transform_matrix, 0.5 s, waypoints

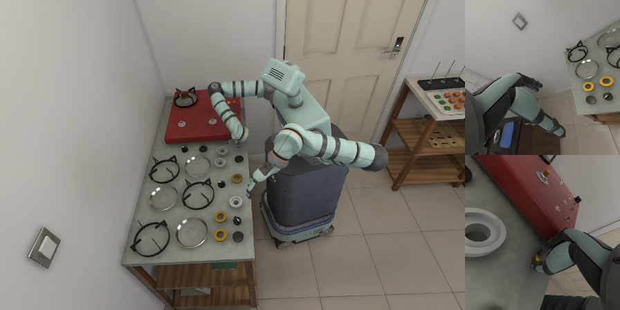R 344 -151 16, 0 0 -100, -16 -99 0, 8, tips 13 25 105, 13 54 106, 5 36 63. L 400 428 384, 0 0 -100, -97 -25 0, 81, tips 13 10 103, 18 -89 104, 3 -90 105. Base. Camera 564 926 1118, -11 -67 -73, -96 26 -9
right matrix: 0.987 -0.162 0.000 0.344 -0.162 -0.987 -0.001 -0.151 0.000 0.001 -1.000 0.016; gripper: 0.008; thumb: 0.013 0.025 0.105; index: 0.013 0.054 0.106; middle: 0.005 0.036 0.063
left matrix: 0.255 -0.967 0.001 0.400 -0.967 -0.255 0.002 0.428 -0.002 -0.001 -1.000 0.384; gripper: 0.081; thumb: 0.013 0.010 0.103; index: 0.018 -0.089 0.104; middle: 0.003 -0.090 0.105
base: 0.000 0.000 0.000

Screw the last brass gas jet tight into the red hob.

right matrix: 0.987 -0.162 0.002 0.344 -0.162 -0.987 0.000 -0.151 0.002 0.000 -1.000 0.013; gripper: 0.000; thumb: 0.013 0.032 0.103; index: 0.014 0.044 0.103; middle: 0.005 0.036 0.061
left matrix: 0.255 -0.967 0.001 0.400 -0.967 -0.255 0.004 0.428 -0.003 -0.002 -1.000 0.384
